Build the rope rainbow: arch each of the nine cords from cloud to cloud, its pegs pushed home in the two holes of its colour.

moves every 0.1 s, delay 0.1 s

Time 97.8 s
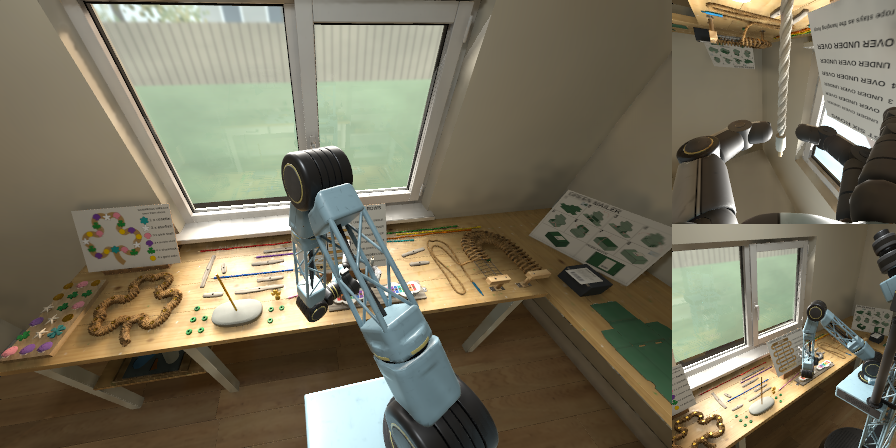C541 R540674391578499563437502578028t500473658i530625657m500525660r470625657e497559352

Rt500506500m500495500
Rm500495500
Rm500495500
Rt500503500m500495500
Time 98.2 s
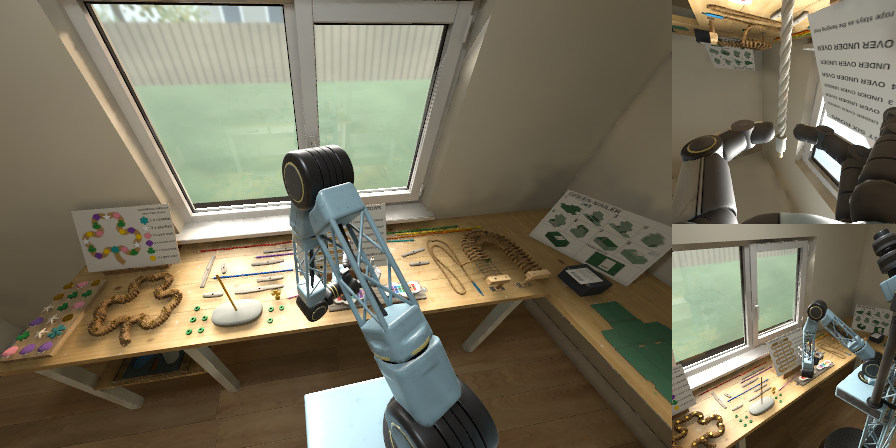C541 R541674391578500563437503578019t500478658i530625657m500520660r470625657e497559352

Rm500495500
Rt500503500m500495500
Rt500504500m500495500
Rt500504500m500495500
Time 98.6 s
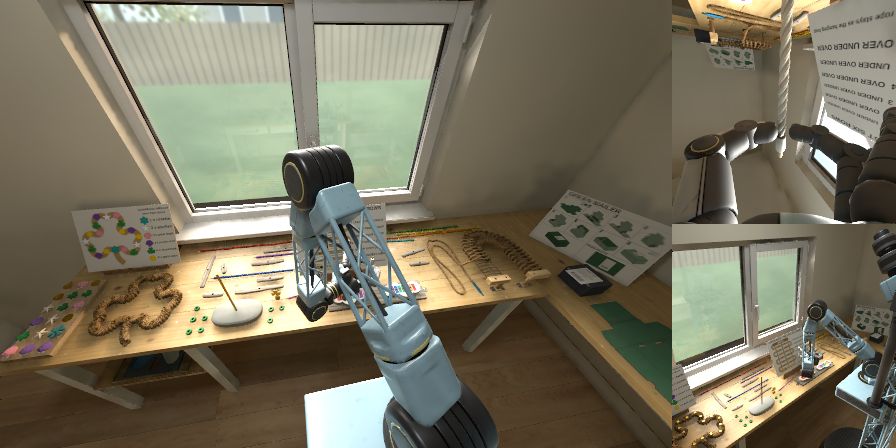C541 R541674391578500563437503578012t500480658i530625657m500516660r470625657e498559352

Rt500504500m500495500
Rt500504500m500494500
Rt500505499m500494499
Rt500504497i500499501m500494496r500499501
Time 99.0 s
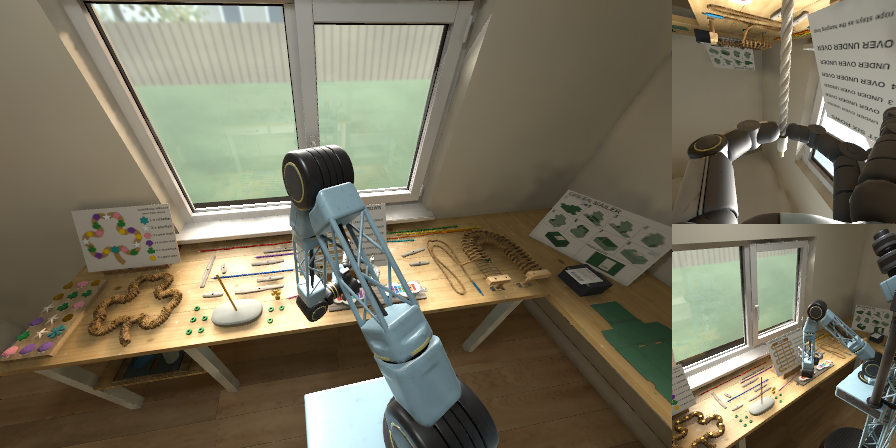C541 R541674391578500563437503578006t500483659i530625657m500512662r470625657e497559352

R501500500499500501500t500511493i500494505m500483489r500494505
R503500501497500503500t500516489i500493506m500475482r500493506
R507500501495500507500t500518489i500492506m500473481r500492506
R512500503491501513500i500492506r500492506e536467488
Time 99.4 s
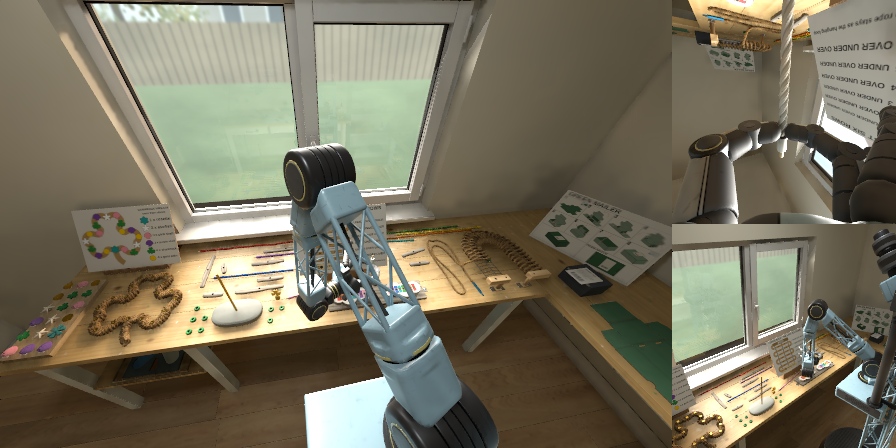C541 R541674392578502563437503578002t500484658i530620660m500510660r470620660e499557352

R515500504487502517500i500492506r500492506e549456481
R518501505485504520500i500492505m500475483r500492505
R518502505485505522500i500492505r500492505
R518502505485507523500i500492505r500492505
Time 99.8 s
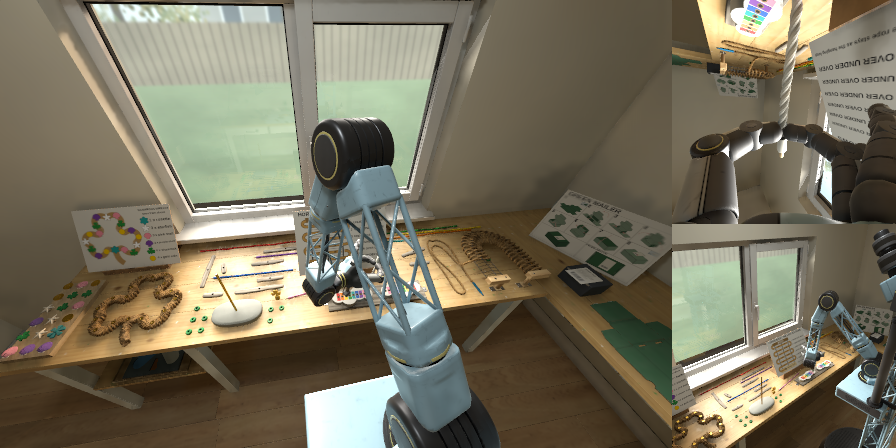C541 R548675393576534556440503580000t500486658i530610668m500509660r470610668e522537342

R519503505485508525500i500492505r500492505
R517505506486509526500i500492505r500492505e544471466
R516505505487510525500i500492504r500492504e537479473
R515506505488511524500e535486481
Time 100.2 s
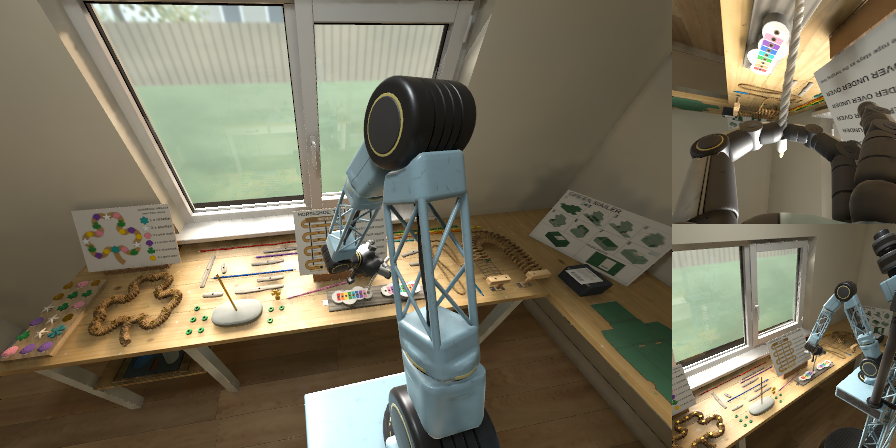C541 R555678395564568536450501586000t500486658i530601674m500509660r470601674e540525329

R514506505490511522500e534492488
R512507504492510520500i500497501r500497501
R511507503493510519500t500516489
R511507502493510519500
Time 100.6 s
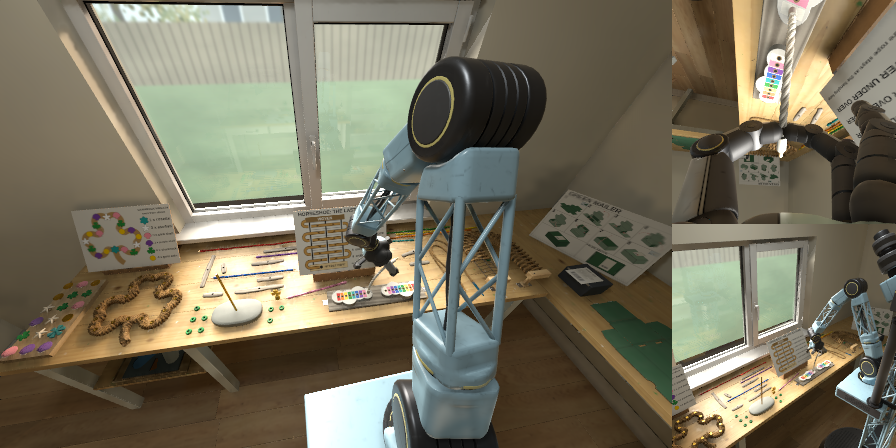C541 R559681396547586519461501592000t500486658i530596676m500509660r470596676e550523326

R510507502494510519500
R509508502495510519500e528503502
R509509501495510520500e526504503
R509510501496511521500e531506504
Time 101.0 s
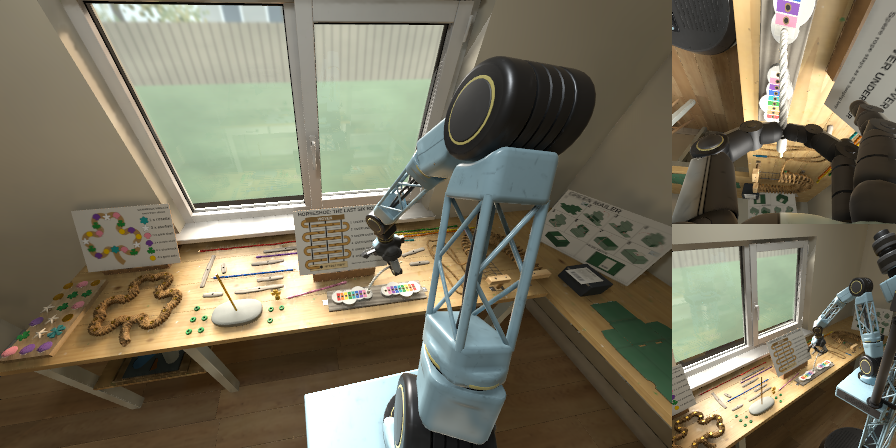C541 R563684397524597506475500597000t500486658i530594676m500509660r470594676e562524327

R510511501496512522500e537509505
R509512501497512523500t500516490e541511505
R507512499498512524500e545513504
R506512499499513525500m500474482e548516503
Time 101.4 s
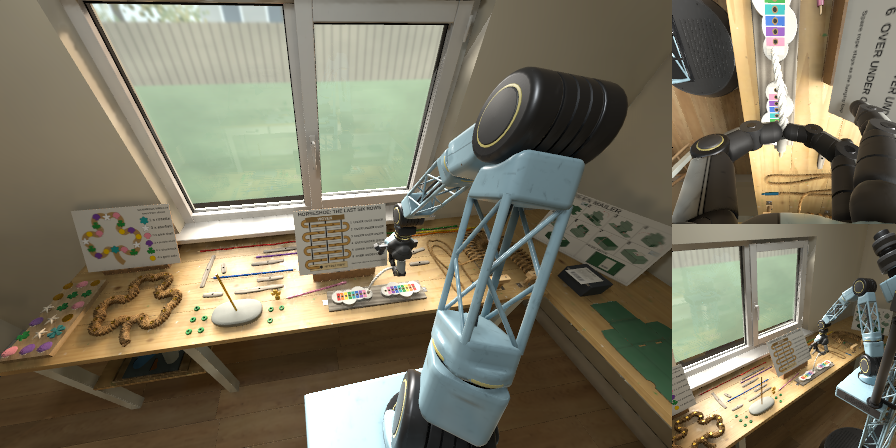C541 R566688398495600499490500600000t500486658i530594676m500509660r470594676e576527328

R505513498500513526500e552519502
R504514498502513527500e556523501
R503514497503512528500e559527500
R502514496504512529500t500517489e562533499
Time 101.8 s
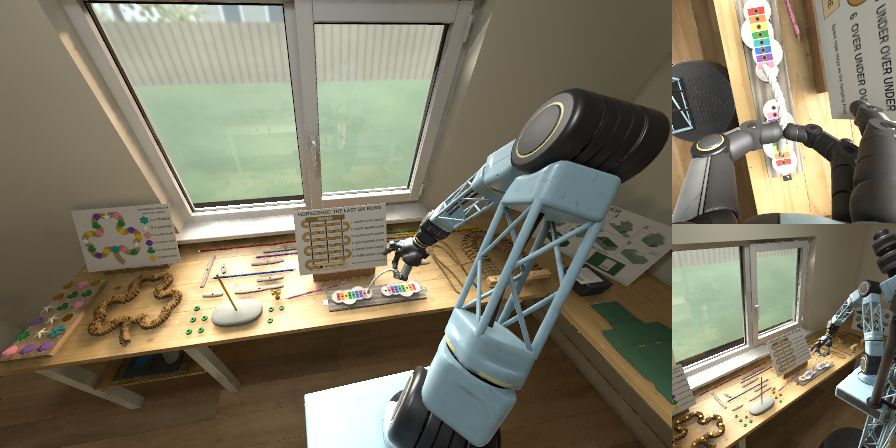C541 R568693398461592504509499600000t500486658i530594676m500509661r470594676e595534330

R499514496506512530500e563539499
R497515495507512532500m500474481e563546501
R495515494508511532500e559552505
R493513495509509531500e550556510
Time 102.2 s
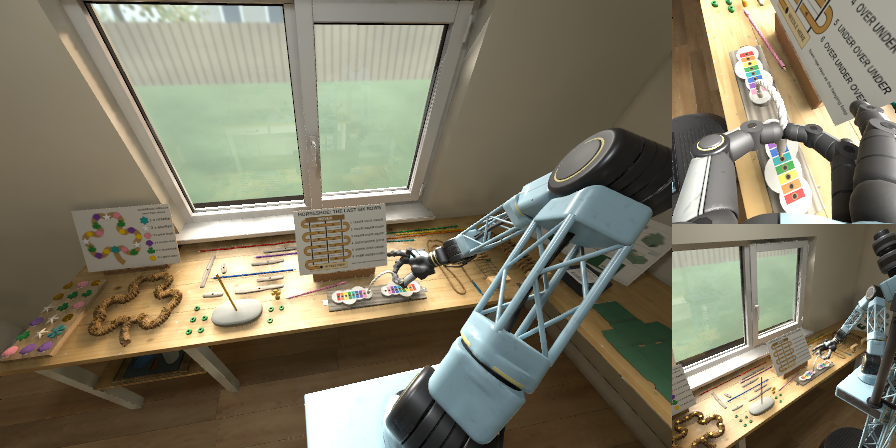C541 R567698397430568519525499597000t500486658i530594676m500509661r470594676e619549330

R491511495510507530500e541559515
R490511495510505528500t500516490e532560520
R490510495509503525500e525558521
R491507496507501519500e520548514
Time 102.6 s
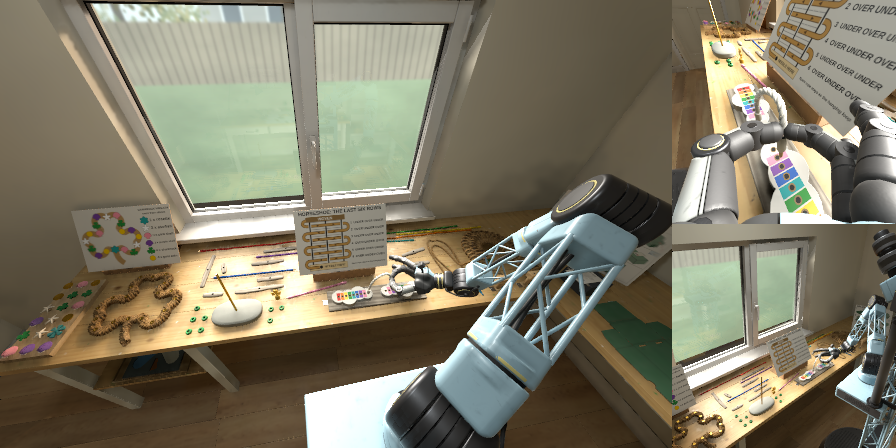C541 R564702395411532534535499594000t500487658i530594676m500509661r470594676e636571336

R492504497504501513500e515536507
R496502498502500507500
R498501499501500503500
R499500499t500515491m500475483
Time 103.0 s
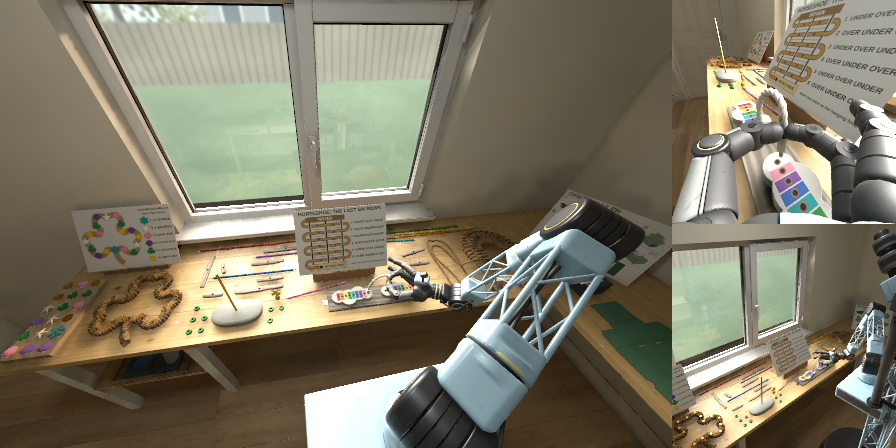C541 R561704394408512536536499593000t500487658i530594676m500509661r470594676e642585339

Rt500511493i500497501m500480487r500497501
Rt500508496i500496502m500485491r500496502
Ri500498501r500498501
Ri500501500r500501500
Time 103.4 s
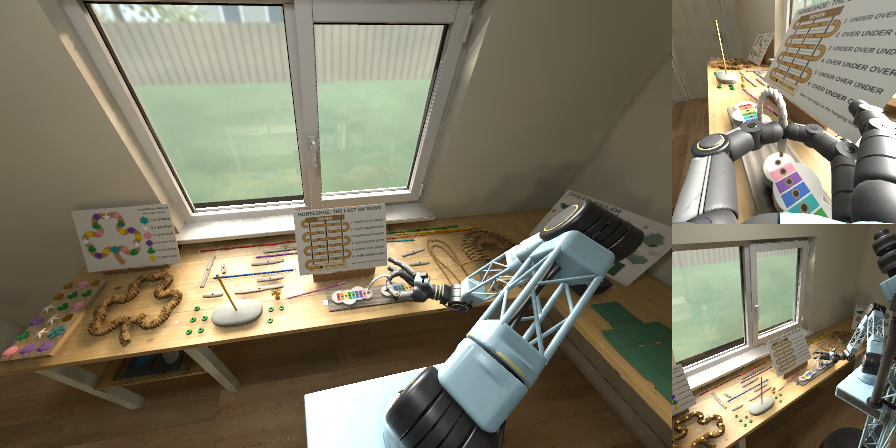C541 R561704394408511536537499593000t500486658i530592677m500510662r470593677e642586339

Rt500509494
Rt500510494m500483489
R500503497i500501499r500501499
R501507493499500501500m500482488
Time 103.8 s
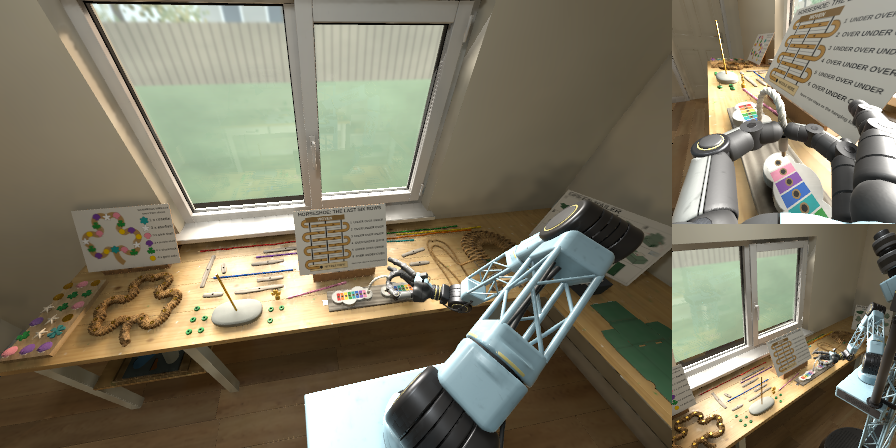C541 R561704394408511536537499593001t500486659i530593677m500510662r470593677e642586339

R500509493t500511494
R498508497500499501500i500501500m500481487r500501500
R496506500t500511493
R496505502500500500500m500480487
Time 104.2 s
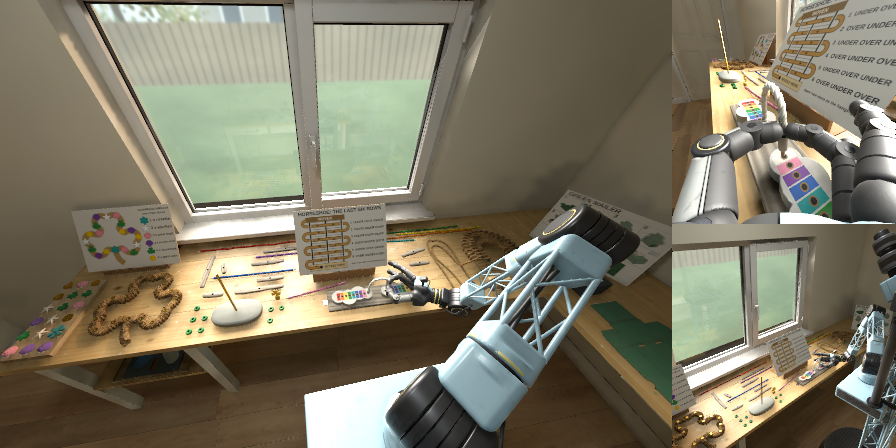C541 R561708392407510536536500593001t500486659i530594676m500510662r470594676e644589340

R497504502t500512493m500480486
R498503501m500479486
R498503501t500512492
Rt500513492m500478485
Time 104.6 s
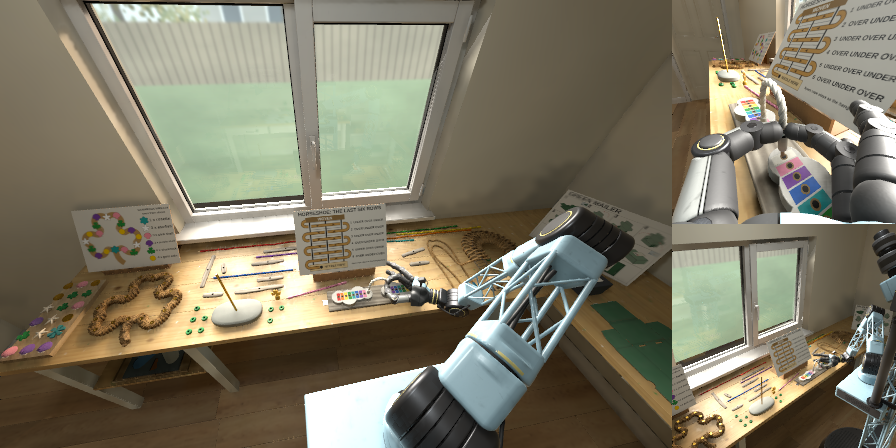C541 R560709392407510536536500593001t500486658i530594677m500510662r470594676e644591341

R499503500
R500504500
R500504500m500477484
Rt500512493m500479486
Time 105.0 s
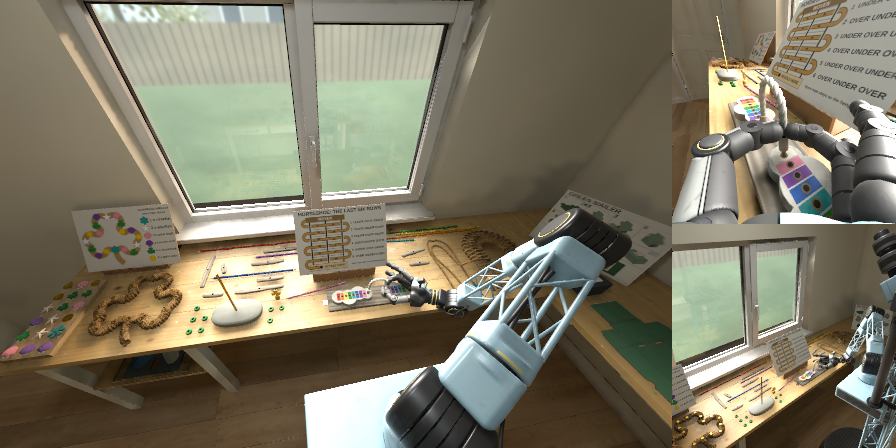C541 R559711393407510536536500593000t500486658i530594677m500510662r470594677e644593341

Rt500513492m500477484
Rt500515491m500475482
Rt500517489m500472479
R501501500500500499500
R502502500499500498500
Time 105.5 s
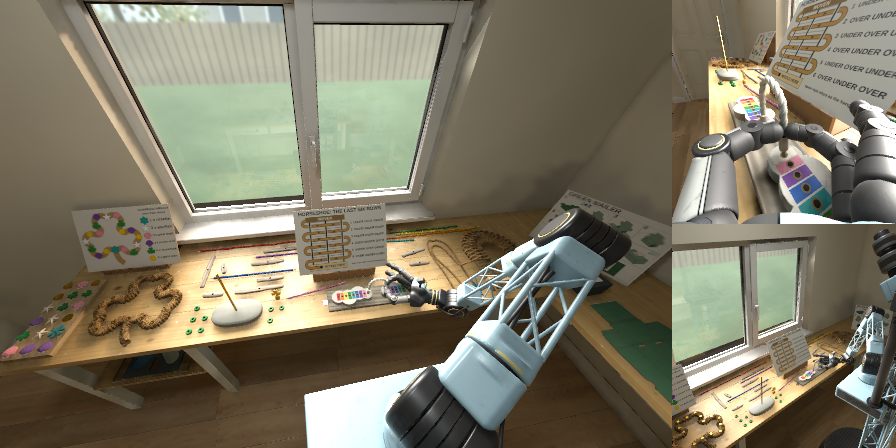C541 R559711393407510536536500593000t500487658i530594677m500510662r470594677e644593341

R503502500499500497500
R503503501498500495500
R503505501498500495500
R503506501499500496500
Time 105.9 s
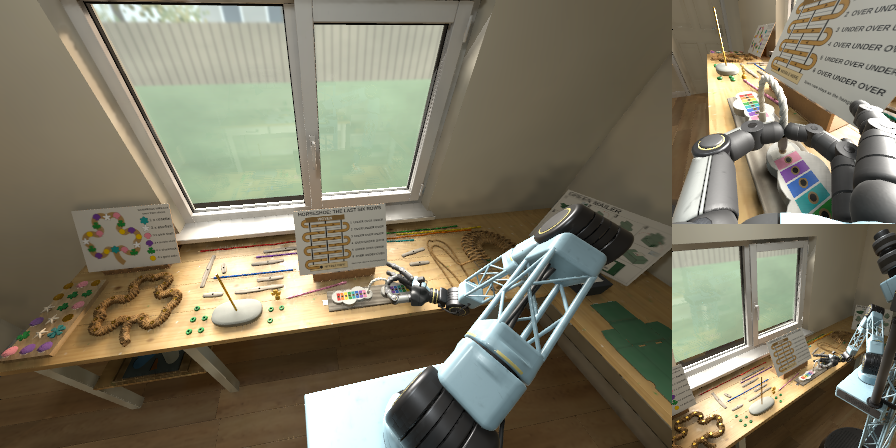C541 R560711393408516536536500593000t500487658i530594677m500510662r470594677e643590341

R502507500499500497500
R502508500
R501509500
R501507500
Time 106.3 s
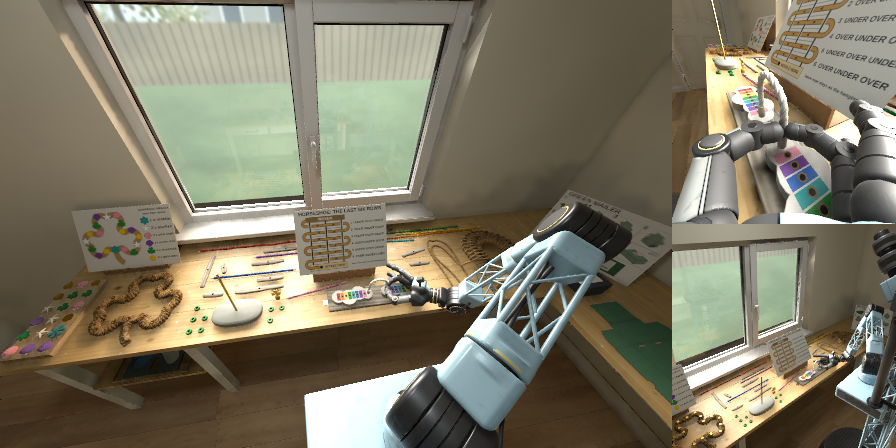C541 R561713393408518535536500593000t500487658i530594677m500510662r470594677e642589342

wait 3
R502507500
hold
R503507500
hold
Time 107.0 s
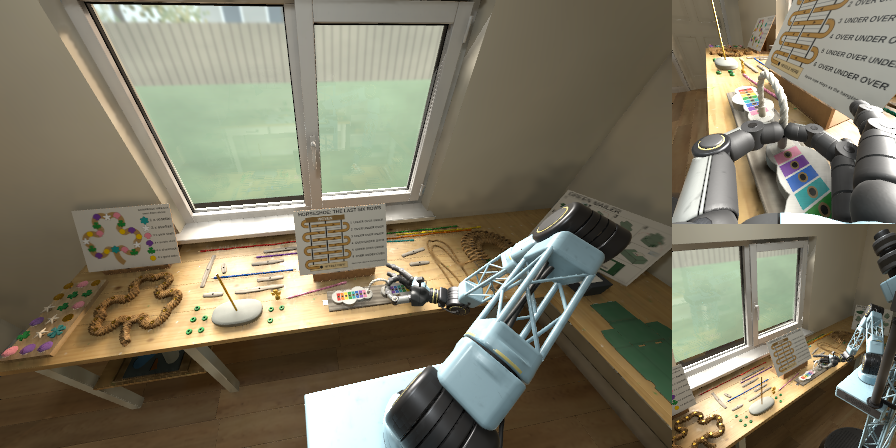C541 R561713393408518535536500593000t500487658i530594677m500510662r470594677e642589342

hold
R501508500
hold
R500508501
hold
R501508501
hold
R502508500
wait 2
R502507500t500514491i500503498m500475482r500503498
R501506500t500503496i500515492m500490490r500513493
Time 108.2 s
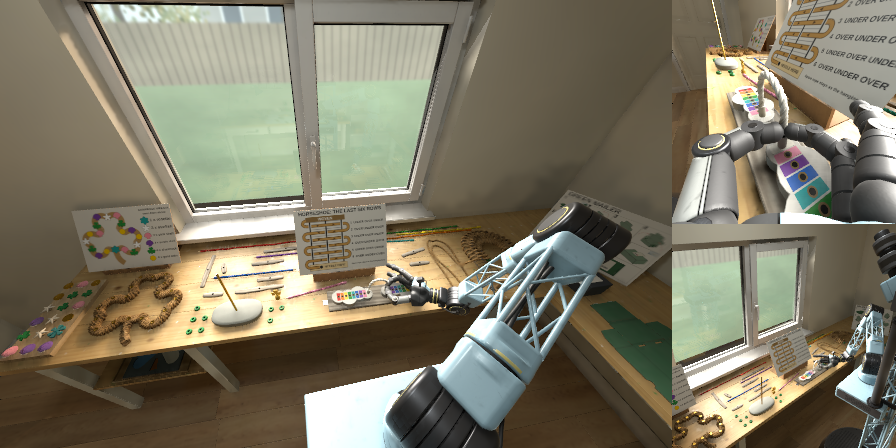C541 R561713393408518535536500593000t500487658i530594677m500510662r470594677e642589342

R501504500t500491499i500522487m500507497r500517491
R501502500t500487500i500526483m500514498r500523486
R501501499t500486501m500513498r500519487
R501498499t500490501i500510492m500510500r500508494
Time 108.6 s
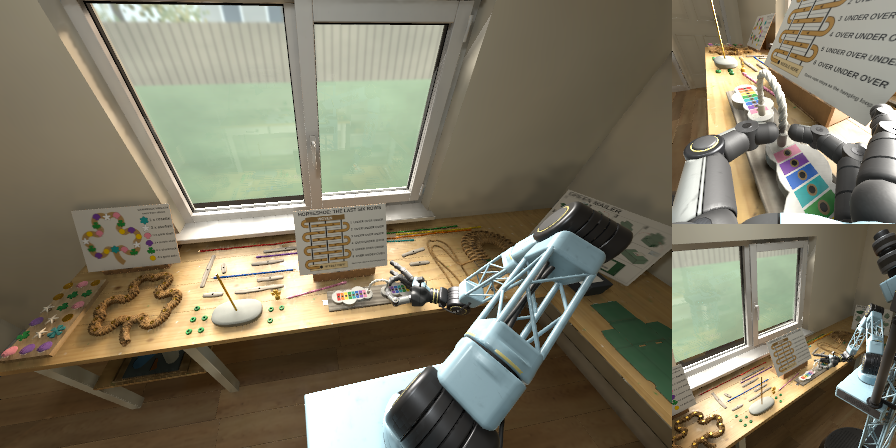C541 R561713393409519536536500593021t500477657i530621660m500521659r470618663e642589342

R503496498t500496501m500504501r500504496
R505494497m500500501r500505496
R507490492t500501500i500501499r500505495
R506485485501498499500r500508493
